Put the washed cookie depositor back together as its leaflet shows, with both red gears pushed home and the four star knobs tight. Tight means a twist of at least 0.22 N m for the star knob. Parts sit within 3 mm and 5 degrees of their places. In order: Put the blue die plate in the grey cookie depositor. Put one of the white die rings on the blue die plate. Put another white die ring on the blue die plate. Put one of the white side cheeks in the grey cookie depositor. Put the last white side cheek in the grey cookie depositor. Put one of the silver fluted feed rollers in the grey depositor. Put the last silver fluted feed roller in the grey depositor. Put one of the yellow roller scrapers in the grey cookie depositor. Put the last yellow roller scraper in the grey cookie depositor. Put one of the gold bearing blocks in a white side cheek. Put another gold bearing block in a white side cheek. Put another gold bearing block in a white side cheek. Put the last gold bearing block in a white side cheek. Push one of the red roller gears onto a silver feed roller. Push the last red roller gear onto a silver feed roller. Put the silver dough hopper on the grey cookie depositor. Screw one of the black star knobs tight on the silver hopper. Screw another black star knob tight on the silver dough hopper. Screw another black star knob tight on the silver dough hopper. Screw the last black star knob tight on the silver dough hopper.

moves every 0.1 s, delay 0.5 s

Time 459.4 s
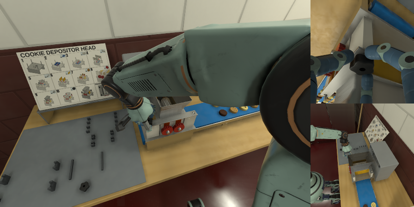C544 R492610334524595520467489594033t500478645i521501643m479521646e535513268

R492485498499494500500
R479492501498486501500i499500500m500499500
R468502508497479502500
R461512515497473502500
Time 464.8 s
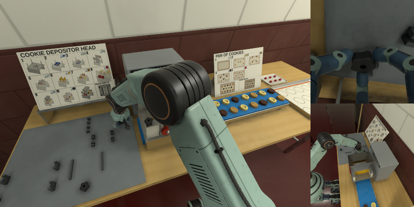C544 R451649367485595527401486494030t500477647i521512646m481511646e508540299

R522440504499493500500m516490492
R527442506500492500500
R532444508500492499500
R536449510499492499500
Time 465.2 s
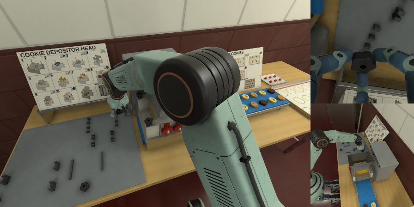C544 R453626367484596524402486488030t500477647i521512646m481511646e515531293

R541454512499491499500
R546457513499491499500
R550463514499491499500
R555469516500490499500
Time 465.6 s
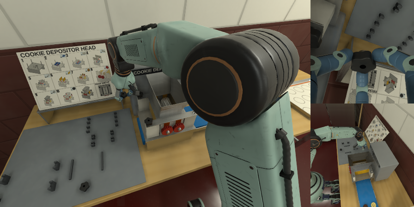C544 R463600369481596522404486477029t500477647i521512646m482510646e524523286

R557478517500490499500
R560485518500489499500
R560496518499489499500
R560507519499489500500
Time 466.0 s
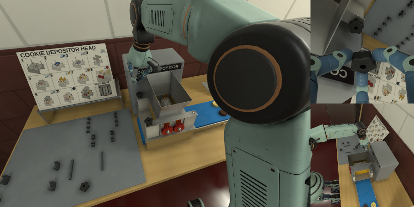C544 R482579374479596518407486465029t500477647i521512646m482510646e532520284

R555519519500489500500
R548531517501489500500i485489492m515491493
R534541514500490500500
R520546512500492500500
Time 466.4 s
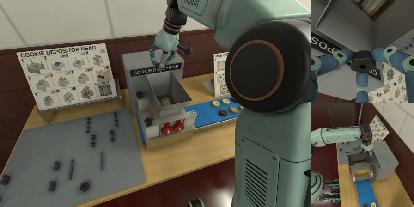C544 R507571381477596514414487450029t500477647i521512646m482510646e539520287

R506543509500495499500
R497537507501496499500
R493527505
R494518503
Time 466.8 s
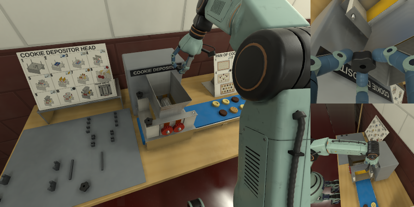C544 R529581388473596510424485437029t500477647i521512646m482510646e546524294

R497509501t500513495i488490494m512492495
Rt500511496i490492495m510494496
hold
Rm510493495
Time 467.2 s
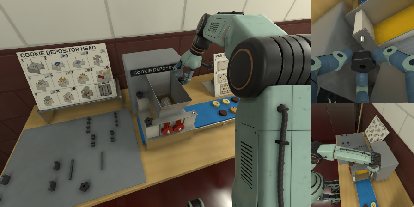C544 R532598392473596507430485430029t500477647i521512646m482510646e547529300

R500500500
R502504499
R503508499500501500500
R503508499
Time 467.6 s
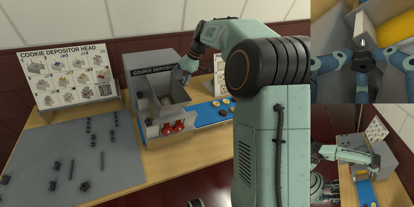C544 R530602393473596508430486431030t500477647i521512646m481511647e547530302

R501507500
R500505500
R500504500
R500503500
R500503500
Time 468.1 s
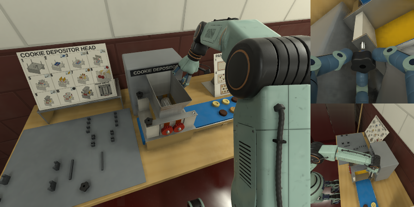C544 R531603392473596508429486431030t500477647i521512646m481511646e547529301

R500503500
R500503500
Rt500513495i489490494m511493495
Rt500514494i487489493m513492494
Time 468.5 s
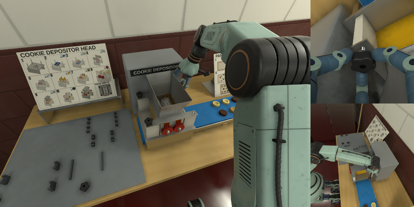C544 R531606392473596508429486431030t500477647i521512646m481511646e547530302

Rt500515493i485489492m515491493
hold
R500501500t500515494
R500497500i485488492m514490493
